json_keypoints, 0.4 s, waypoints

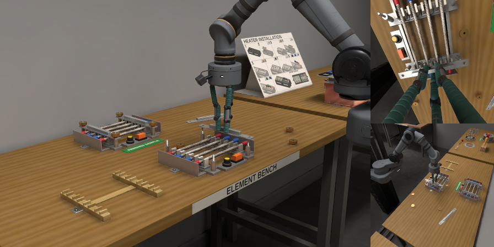R 522 200 80, 0 -1 -100, 87 49 0, 20. Base. Camera -287 1232 487, 66 -70 -29, -73 -68 -1
{"arm": {"points": [521.5, 200.5, 200.4, 504.4, 190.1, 80.4, 538.9, 209.5, 80.3]}, "base": [0.0, 0.0, 0.000]}

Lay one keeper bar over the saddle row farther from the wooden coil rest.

{"arm": {"points": [522.2, 204.2, 191.2, 514.2, 196.8, 71.3, 531.7, 206.4, 71.2]}}
